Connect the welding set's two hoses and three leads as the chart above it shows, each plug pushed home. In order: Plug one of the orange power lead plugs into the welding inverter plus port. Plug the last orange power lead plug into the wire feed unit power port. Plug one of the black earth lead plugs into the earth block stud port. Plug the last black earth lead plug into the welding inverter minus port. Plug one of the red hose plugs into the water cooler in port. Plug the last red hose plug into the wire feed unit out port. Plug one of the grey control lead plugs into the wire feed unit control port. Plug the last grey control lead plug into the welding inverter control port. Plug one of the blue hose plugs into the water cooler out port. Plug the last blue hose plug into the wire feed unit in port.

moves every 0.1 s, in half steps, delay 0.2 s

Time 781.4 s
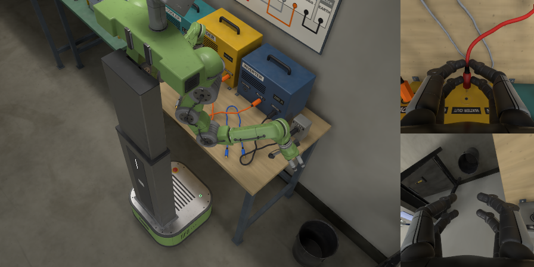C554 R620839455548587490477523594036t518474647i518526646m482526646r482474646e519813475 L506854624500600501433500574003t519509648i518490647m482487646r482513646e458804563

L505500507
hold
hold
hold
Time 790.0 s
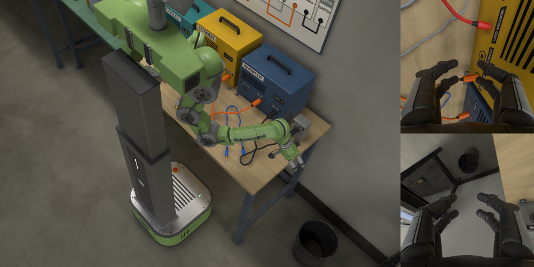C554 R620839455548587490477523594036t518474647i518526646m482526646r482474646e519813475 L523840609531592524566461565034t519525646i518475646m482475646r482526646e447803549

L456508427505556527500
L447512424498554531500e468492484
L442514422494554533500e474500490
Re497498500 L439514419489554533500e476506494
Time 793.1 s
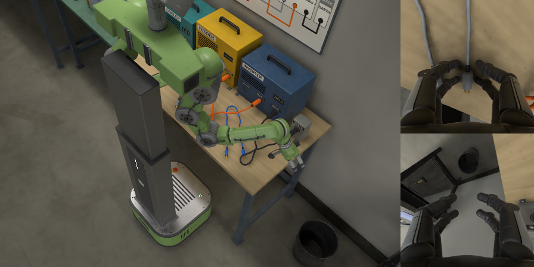C554 R620839454548587490477523594036t518474647i518526646m482526646r482474646e519813475 L495873571500600499597500477027t519521646i518479646m482478646r482522646e426807538

Lt500496500m500504500r500496500
Lt500495500i500504500m500504500r500496500
Lt500495500i500504500m500499500r500501500
Lt500495500m500499500r500501500
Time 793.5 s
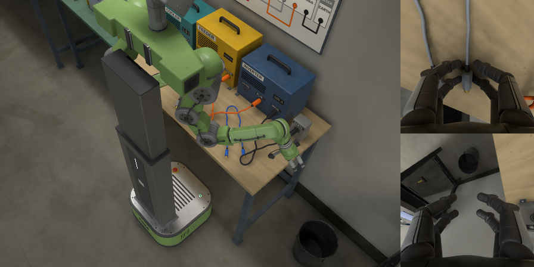C554 R620839454548587490477523594036t518474647i518526646m482526646r482474646e519813475 L495873571500600499597500477018t519517646i518483646m482482646r482517646e426807538

Lt500495500i500504500
Lt500495500
Lt500495500i500504500
Lt500495500i500504500
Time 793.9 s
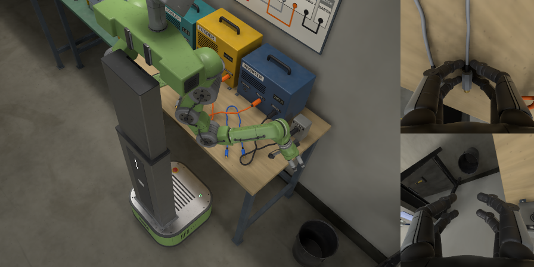C554 R620839454548587490477523594036t518474647i518526646m482526646r482474646e519813475 L495873571500600499597500477008t519511647i518487646m482482646r482518646e426807538

Lt500494497i500508497m500509497r500491497
Lt500482490i500526486m500527488r500473488
Lt500471482i500539473m500540476r500460476
Lt500469480i500542470m500542473r500458473
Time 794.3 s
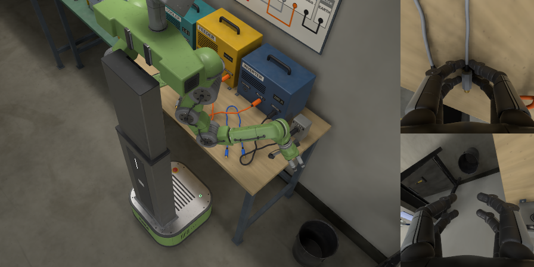C554 R620839454548587490477523594036t518474647i518526646m482526646r482474646e519813475 L495873571500600500597500477004t519509647i518489647m482483646r482517646e426807538

hold
hold
L497474500500496500500
L499446504500490500500
L508418515500476500500
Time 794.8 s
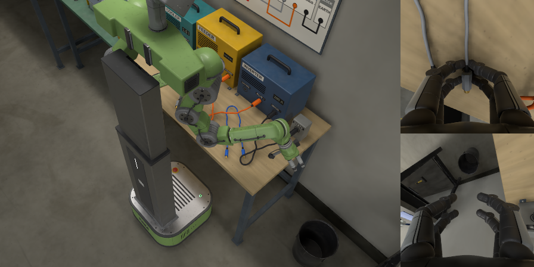C554 R620839454548587490477523594036t518474647i518526646m482526646r482474646e519813475 L495873571500600499597500477002t519508646i518490646m482485645r482514645e426807538

L514410523499460501500
L517420526499450501500
L517438526500446500500
L517458526500446500500
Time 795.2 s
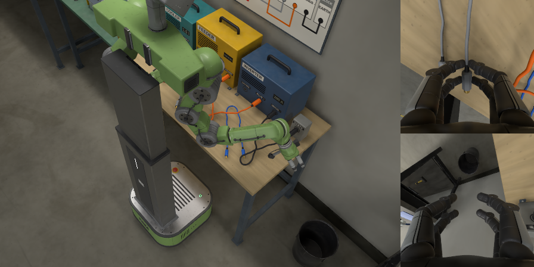C554 R620839454549587490477523594036t518474647i518526646m482526646r482474646e519813475 L497856574500600499600500497002t519508646i518490646m482485645r482514645e428805539

L514470526500446500500
L512480525500446503500
L512484525501446501500
L512488525500448500500
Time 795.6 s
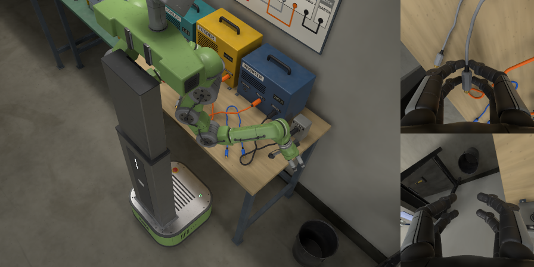C554 R620839455548587490477523594036t518474647i518526646m482526646r482474646e519813475 L500848580501600499594500535002t519508646i518490646m482485645r482514645e435804541

L511490524500448500500
L511492524500448500500
L511494524500446500500
L511498524500446500500
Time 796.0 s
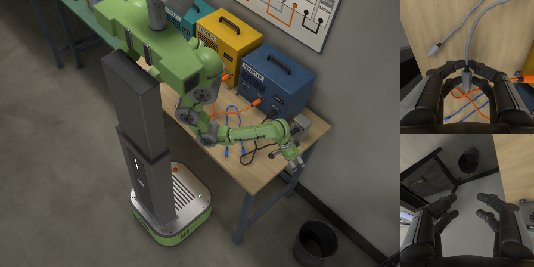C554 R620839455548587490477523594036t518474647i518526646m482526646r482474646e519813475 L503846585500600499574500567002t519508646i518490646m482485645r482514645e440805544

Re500502500 L511498524501448499500e519500512
L512498522501448499500
L509498522500446500500
Re500502500 L511496524500446500500e518498513
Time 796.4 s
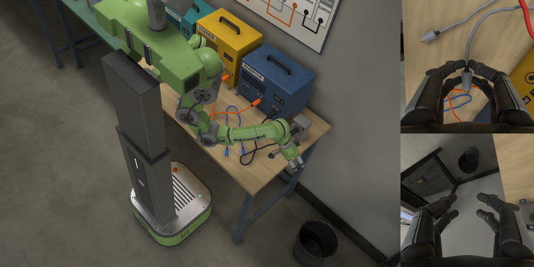C554 R620839455549587490477523594036t518474647i518526646m482526646r482474646e519813475 L506846590501600500543500590002t519508646i518490646m482485645r482514645e445806547

L511498524501448499500e518498513
L511498524501448499500e518500513
Re497494500 L511498524501448499500e518500513
L511498524500446500500e520500516
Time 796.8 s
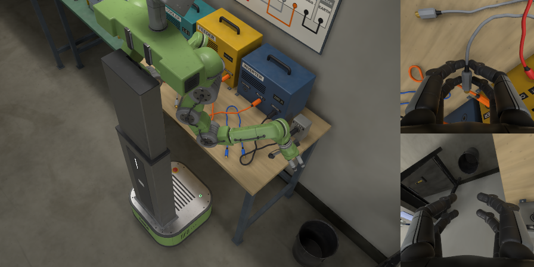C554 R620839455548587490477523594036t518474647i518526646m482526646r482474646e520814475 L508846594501600500506500600002t519508646i518490646m482485645r482514645e448806550

L511500524500446500500e522506517
L512502525501446499500e520508516
Re499498499 L517504526500448497500
L518510528500448497500
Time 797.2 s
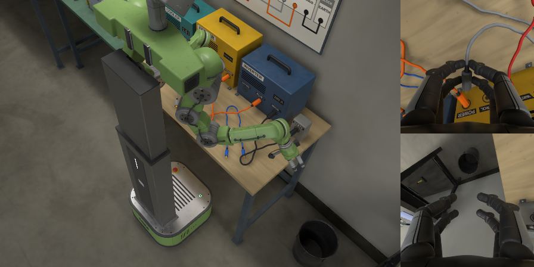C554 R620839455548587490477523594036t518474647i518526646m482526646r482474646e519813475 L511846600501600501468500595002t519508646i518490646m482485645r482514645e453806553

L520520532501450499500
L528540537500464500500
L537554539500480500500
L538542538501492499500
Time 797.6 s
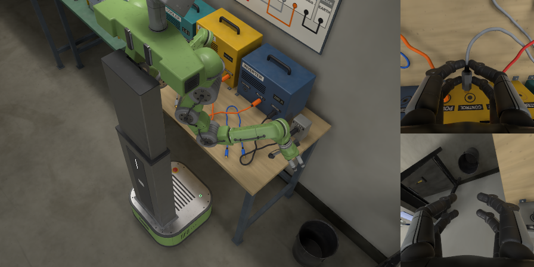C554 R620839455548587490477523594036t518474647i518526646m482526646r482474646e519813475 L515849606501600501437500577002t518508646i518490646m482485645r482514645e457808557

L534522531
L519506518
hold
hold
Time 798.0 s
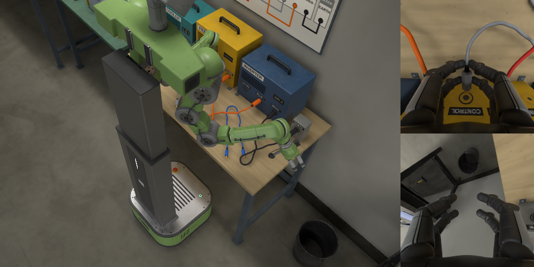C554 R620839455548587490477523594036t518474647i518526646m482526646r482474646e519813475 L523857613501600501432500574002t519508646i518490646m482485645r482514645e465811564

hold
hold
hold
hold
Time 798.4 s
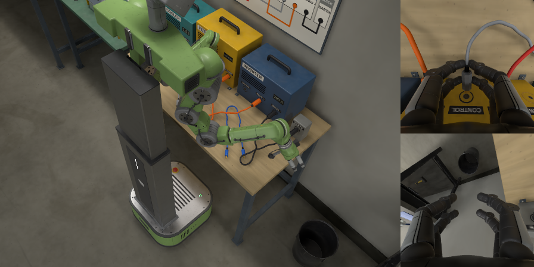C554 R620839454548587490477523594036t518474647i518526646m482526646r482474646e519813475 L523857613501600502433500574002t519508646i518490646m482485645r482514645e465811564

hold
L509498508497500503500
L518498516496502504500
L518498519
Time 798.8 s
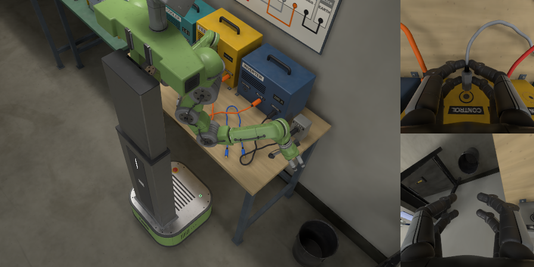C554 R620839455548587490477523594036t518474647i518526646m482526646r482474646e519813475 L524857614501600501433500574002t519508646i518490646m482485645r482514645e465811564

L512500514
L507498510
L507498507
hold
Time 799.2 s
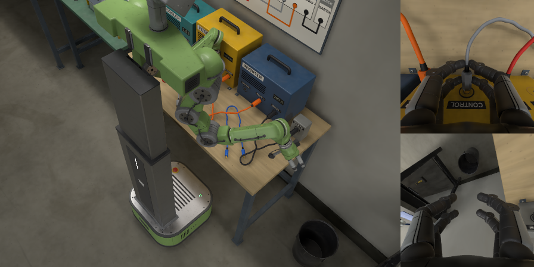C554 R620839455548587490477523594036t518474647i518526646m482526646r482474646e519813475 L527857617499600500433500574002t519508646i518490646m482485645r482514645e470809568

hold
hold
hold
L505498507
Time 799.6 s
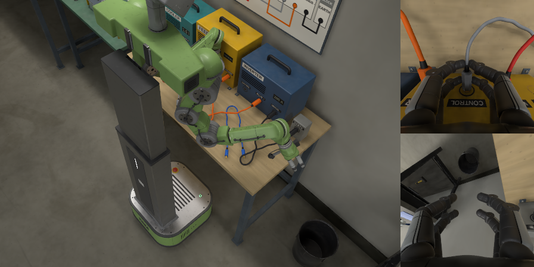C554 R620839454548587490477523594036t518474647i518526646m482526646r482474646e519813475 L528857618499600500433500574002t519508646i518490646m482485645r482514645e471809569

L509498511
L512498514
L515498516
hold
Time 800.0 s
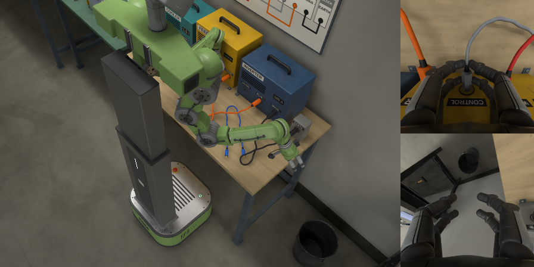C554 R619838454549587490477523594036t518474647i518526646m482526646r482474646e519813475 L528857618499600499433500574002t519508646i518490646m482485645r482514645e471808570

hold
L505498507
L500498503
L497500500
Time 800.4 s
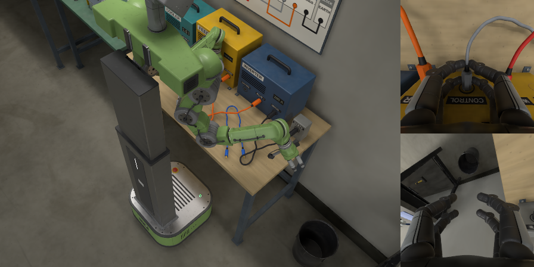C554 R619838454549587490477523594036t518474647i518526646m482526646r482474646e519813475 L529857619499600499433500575002t519508646i518490646m482485645r482514645e472808571

L496500496
hold
hold
hold
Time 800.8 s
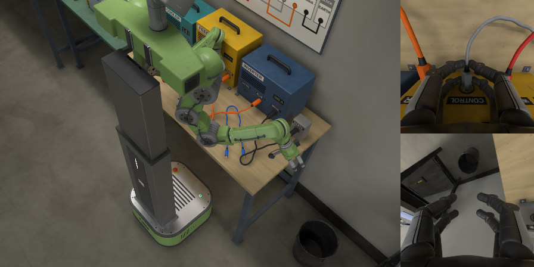C554 R620839455548587490477523594036t518474647i518526646m482526646r482474646e519813475 L529857619499600500433500575002t519508646i518490646m482485645r482514645e472808570

L497500500t500471481i500541471m500541474r500460474
L499500501t500481488i500530482m500531483r500470483
Lt500501497i500505496m500509496r500492496
L497496500t500516501i500487501m500491501r500509501
L490478493t500518501i500482501m500488501r500512501
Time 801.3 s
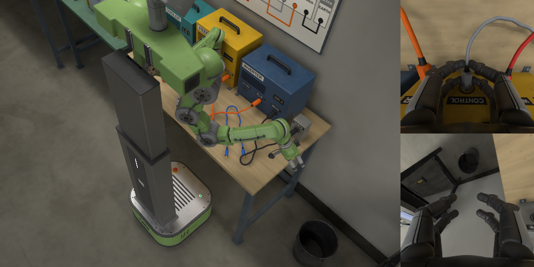C554 R620839454548587490477523594036t518474647i518526646m482526646r482474646e519813475 L529857619499600500433500575002t519508646i518490646m482485645r482515645e472808570

L480456484t500516501i500482501m500488501r500512501
L469438472500500497500t500506501i500492501m500494501r500506501
L460434463503500494500i500498500m500499500
L453442457507500493500t500499500i500501500r500499500
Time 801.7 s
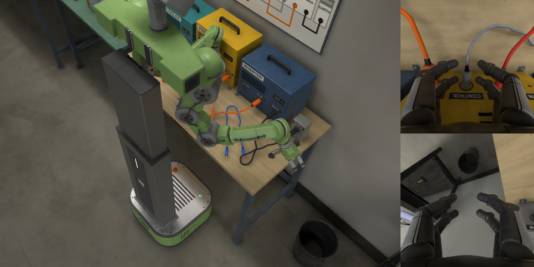C554 R620839455548587490477523594036t518474647i518526646m482526646r482474646e519813475 L527851617500600500433500574037t519527646i518474646m482474646r482526646e470808569

Re500502500 L450456454509498490500i500501500e441496449
L457472461509498490500
L468482473505498491500
L481492485
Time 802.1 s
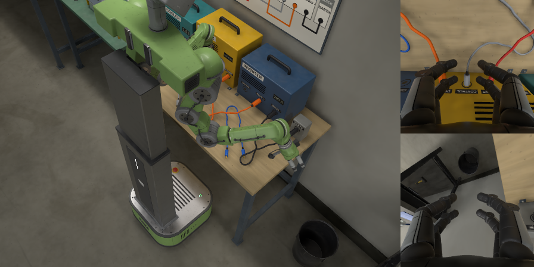C554 R620839454549587490477523594036t518474647i518526646m482526646r482474646e519813475 L518840608507600506433500574037t519526647i518474646m482474646r482526647e460807560

L491496495500500500500
L499500499
hold
B499501500
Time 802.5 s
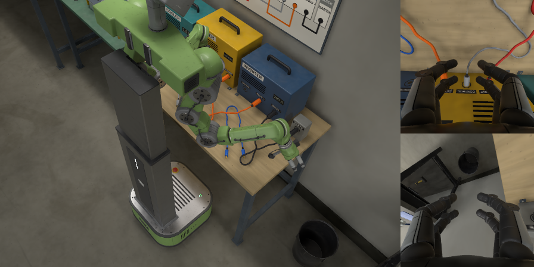C554 R620839455548587490477523594036t518474647i518526646m482526646r482474646e519813475 L515838606509599508432501574037t519526647i518474646m482474646r482526647e455807555

B493507500
B483518500
L492498500 B474527500
L485496502500500497500 B471529500
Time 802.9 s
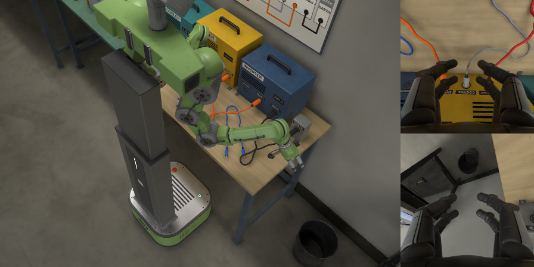C554 R618839455548587490477523594036t518474647i518526646m482526646r482474646e518813475 L514839606509599508432500574037t519526647i518474646m482474646r482526647e454807555

B476524500
L497500500 B487513500
hold
hold
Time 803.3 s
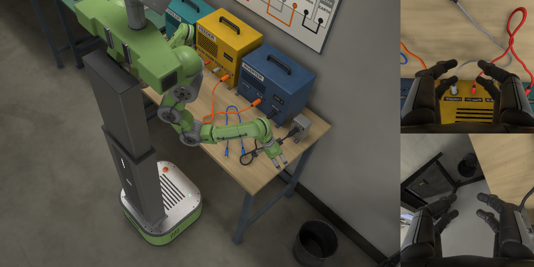C554 R600837455549586490477524594036t518474647i518526646m482526646r482474646e503813476 L495838607511599508432501574037t519526647i518474646m482474646r482526647e438807556

hold
hold
hold
hold
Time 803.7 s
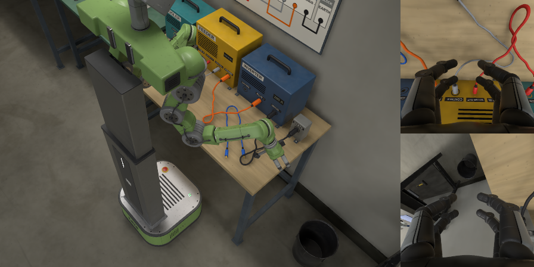C554 R604840455548587490477523594036t518474647i518526646m482526646r482474646e502813476 L500839606509599508432500574037t519526647i518474646m482474646r482526647e438807556

hold
hold
hold
hold
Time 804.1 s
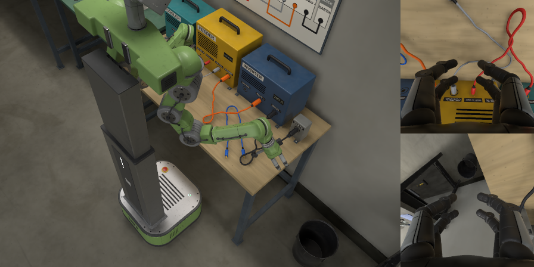C554 R601838455549587490477523594036t518474647i518526646m482526646r482474646e502813476 L496838607510599508432501574037t519526647i518474646m482474646r482526647e437807556

L511500502507514495500t500498500i500502500m500502500r500497500
L517500505512530490500t500495498i500508498m500507498r500492498
L523502508518542487500t500498500i500502500m500502500r500498500
L529502510523548486500t500501501i500499501m500499501r500502501
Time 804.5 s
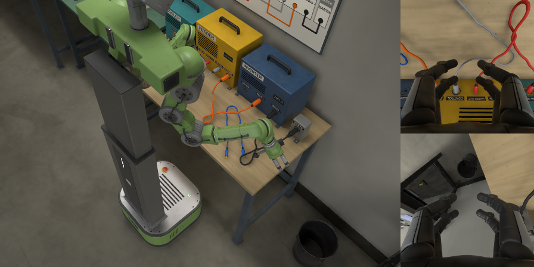C554 R603839455548587490477523594036t518474647i518526646m482526646r482474646e502813476 L499839607512599510437500578035t519525646i518475646m482475646r482525646e437808556

L533502509526552486500t500502501m500497501r500504501
L533502506528552488500
L528502502528552493500i500499500
L521502498528552496500
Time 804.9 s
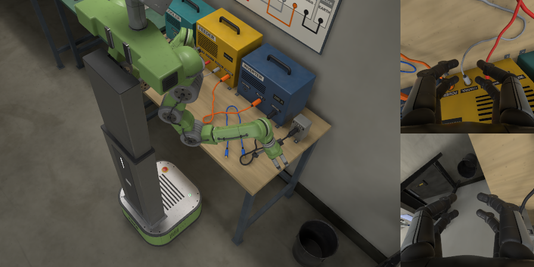C554 R602839455548587490477523594036t518474647i518526646m482526646r482474646e502813476 L506839609526595519467490594033t519525647i518476647m482475647r482525647e435811554

L512500490526554502500
L502500483524554506500
L493500475520554510500
L486502468518554516500
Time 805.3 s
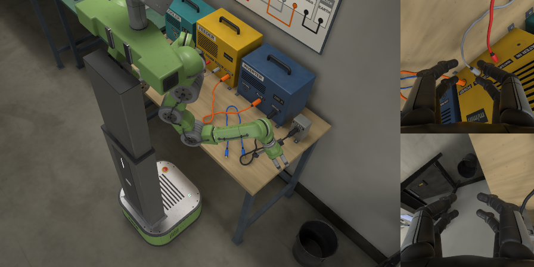C554 R602839455548587490477523594036t518474647i518526646m482526646r482474646e502813476 L511840608534591524504473596034t519525647i518475647m482475647r482525647e432813551

L480500463514554521500
L476500461511554521500
L468502457507554522500
L464504456505554524500
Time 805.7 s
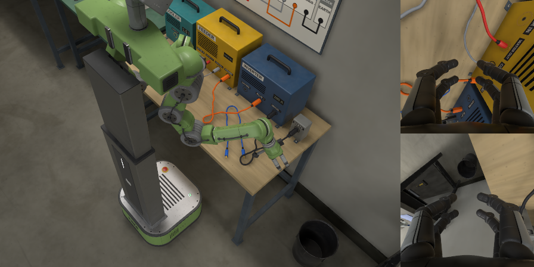C554 R602839455548587490477523594036t518474647i518526646m482526646r482474646e502813476 L508840601533592522543465583034t519525647i518475647m482475646r482525647e428812549

L460506455504554525500
L457510452501554525500
L451512450498552526500
L448514450497552527500
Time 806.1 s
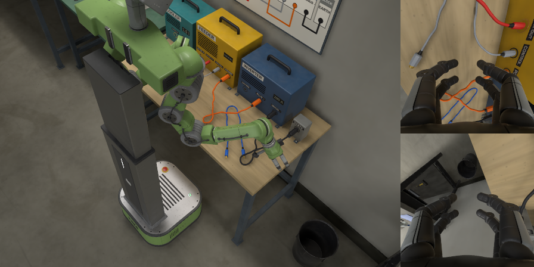C554 R602839455548587490477523594036t518474647i518526646m482526646r482474646e502813476 L500841592524596515577472558034t519525647i518475647m482475646r482525647e425809546

L446514450495554526500
L446518450491554524500
L450530454491550522500
L456542459491542519500
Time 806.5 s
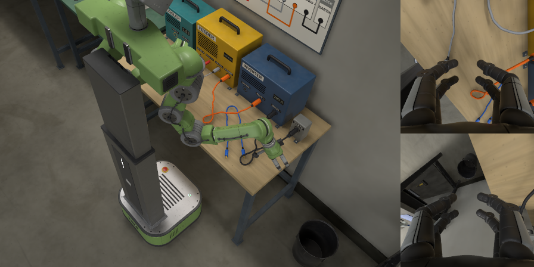C554 R602839455548587490477523594036t518474647i518526646m482526646r482474646e502813476 L490844581510599506596489525034t519525647i518475647m482475646r482525647e419805544

L472548474493526510500
L488544492
L499528501
hold
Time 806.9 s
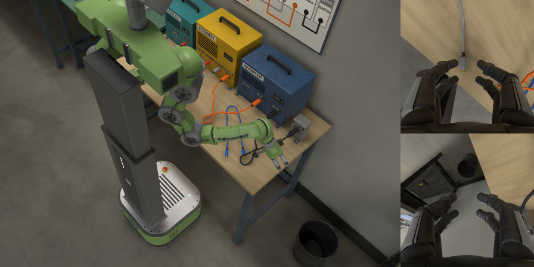C554 R602839455548587490477523594036t518474647i518526646m482526646r482474646e502813476 L482853574500600499600500500034t519525647i518475647m482475646r482525647e414803542

hold
hold
L499500499
hold
hold
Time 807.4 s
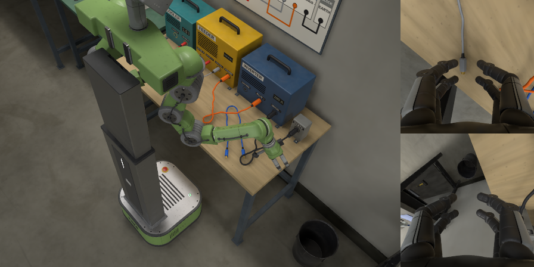C554 R602839455548587490477523594036t518474647i518526646m482526646r482474646e502813476 L482855575500600499600500501034t519525647i518475647m482475646r482525647e414804542

hold
L490522502
L482548502
L480566501
L484568499500500500500
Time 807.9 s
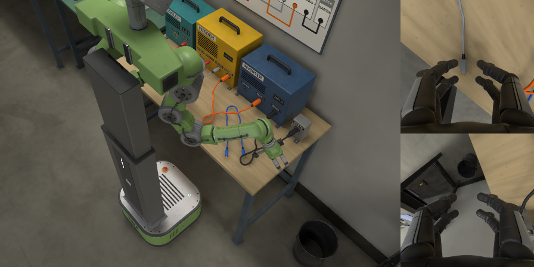C554 R602839455548587490477523594036t518474647i518526646m482526646r482474646e502813476 L481858575500600499600500500034t519525647i518475647m482475646r482525647e413805541

L490560499
L496544499
L497524500
hold
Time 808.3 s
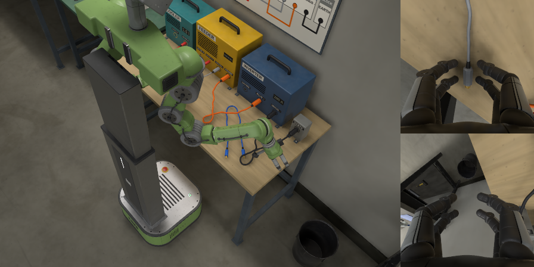C554 R602839455548587490477523594036t518474647i518526646m482526646r482474646e502813476 L479871575500600499600500501034t519525647i518475647m482475646r482525647e411808540

hold
Lt500497500i500502500m500503500r500497500
Lt500495500i500505500m500505500r500495500
Lt500495500
L500502500t500495500m500505500r500495500
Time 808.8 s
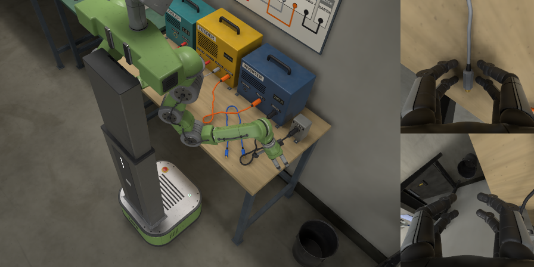C554 R602839455548587490477523594036t518474647i518526646m482526646r482474646e502813476 L479873575500600499600500501033t519524647i518475646m482475646r482525647e411808539

Lt500495500i500505500m500505500r500495500
Lt500495500m500505500r500495500
Lt500495500i500504500m500505500r500495500
Lt500495500i500504500m500505500r500495500
